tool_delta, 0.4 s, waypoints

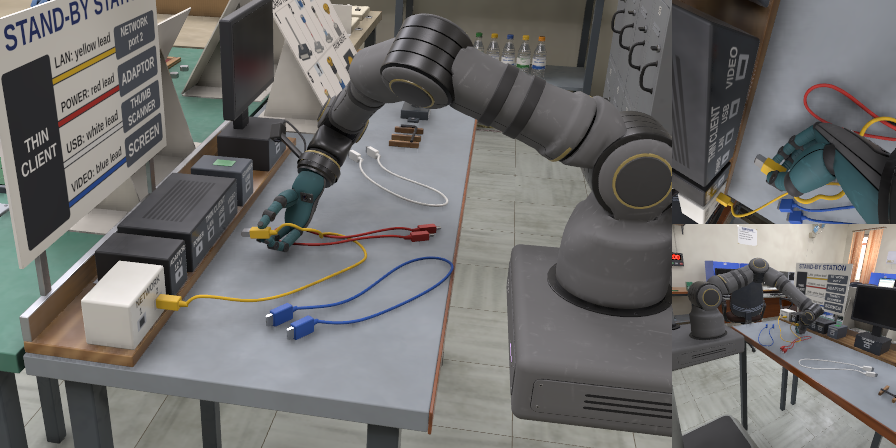R -91 503 1035, -55 6 -83, 6 100 3, 8, tips 13 27 104, 18 48 105, 3 48 105. Base. Camera 552, 1 43 90, 100 -2 0

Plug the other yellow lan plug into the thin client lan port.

R534506515499503494492t502513496i499492497m500495499 B501500500
